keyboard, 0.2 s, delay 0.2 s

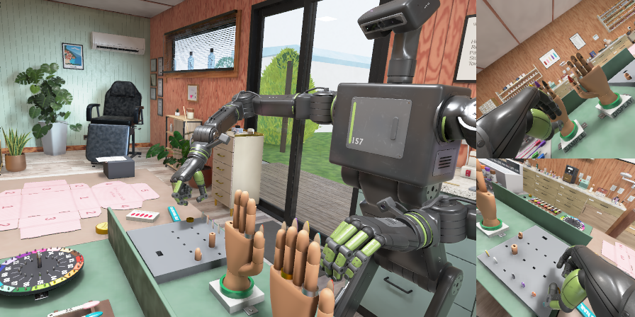R -109 321 831, 23 94 -24, -69 -2 -72, 19, tips 17 23 106, 17 70 107, 6 43 74, -10 40 66, -21 39 60. L 172 278 466, -63 75 -20, 71 66 24, 8, tips 15 -36 124, 21 -58 125, 4 -58 125, -12 -58 122, -28 -60 109. Camera 1218, 1 21 98, 100 -6 0

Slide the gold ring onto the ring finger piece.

R> a1 f12 w3 L> x1
